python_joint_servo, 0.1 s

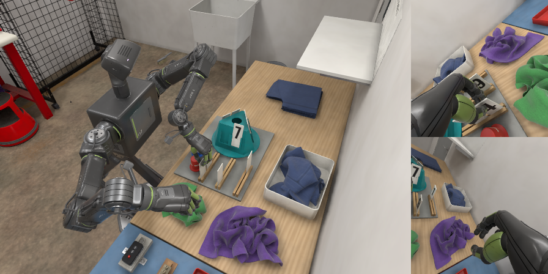R joints 85 63 -36 80 99 -90 -20, 506 -377 321, 20 17 -97, 74 62 26, 21, tips 15 29 124, 23 65 125, 6 65 125, -10 40 66, -22 40 59. L joints 127 7 -112 116 77 -68 107, 404 -55 129, 2 0 -100, -100 10 -2, 6, tips 15 -35 124, 24 -56 126, 7 -55 126, -10 -41 66, -21 -39 59. Torso joints 370. Base. Camera 749 -729 1020, -31 64 -70, 92 40 -4
right.servo_j([1.483, 1.095, -0.626, 1.394, 1.720, -1.572, -0.353])
right.gripper.move(0.021)
right.move_thumb(0.015, 0.029, 0.124)
right.move_index(0.023, 0.065, 0.125)
right.move_middle(0.006, 0.065, 0.125)
right.move_ring(-0.010, 0.040, 0.066)
right.move_little(-0.022, 0.040, 0.059)
left.servo_j([2.209, 0.114, -1.951, 2.016, 1.351, -1.181, 1.873])
left.gripper.move(0.006)
left.move_thumb(0.015, -0.035, 0.124)
left.move_index(0.024, -0.056, 0.126)
left.move_middle(0.007, -0.055, 0.126)
left.move_ring(-0.010, -0.041, 0.066)
left.move_little(-0.021, -0.039, 0.059)
torso.move(0.370)
base.move(0.000, 0.000, 0.000)

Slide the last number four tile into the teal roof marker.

right.move_middle(0.006, 0.066, 0.125)
left.gripper.move(0.000)
left.move_thumb(0.015, -0.039, 0.125)
left.move_index(0.024, -0.050, 0.126)
left.move_middle(0.007, -0.051, 0.126)
left.move_little(-0.021, -0.039, 0.060)
